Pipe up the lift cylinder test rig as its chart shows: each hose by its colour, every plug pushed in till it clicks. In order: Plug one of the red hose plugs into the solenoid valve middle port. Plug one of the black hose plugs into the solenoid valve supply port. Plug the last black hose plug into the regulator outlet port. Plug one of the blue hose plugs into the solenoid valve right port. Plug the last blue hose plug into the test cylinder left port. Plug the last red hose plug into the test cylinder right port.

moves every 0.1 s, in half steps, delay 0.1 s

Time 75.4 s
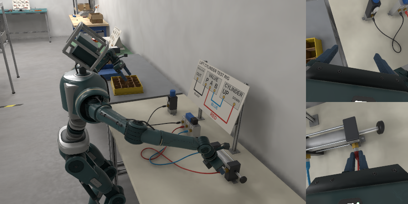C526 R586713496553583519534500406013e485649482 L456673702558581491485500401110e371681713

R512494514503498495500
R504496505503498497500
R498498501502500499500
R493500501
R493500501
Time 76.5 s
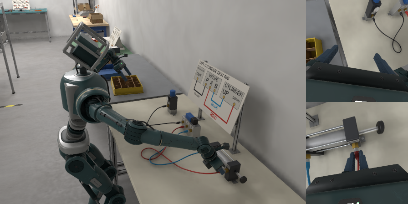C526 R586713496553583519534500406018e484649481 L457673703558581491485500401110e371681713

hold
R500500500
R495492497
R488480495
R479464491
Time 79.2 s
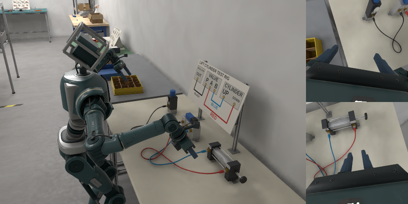C526 R547678482552583519534500406027e448654462 L457673703558581491485500401110e371681713

hold
hold
hold
hold
hold
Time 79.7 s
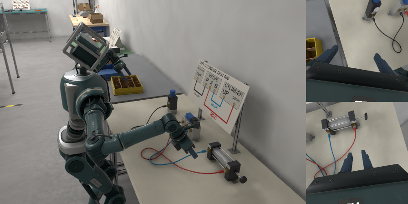C526 R547678482552583519534500406027e448654462 L457673703558581491485500401110e371681713

done
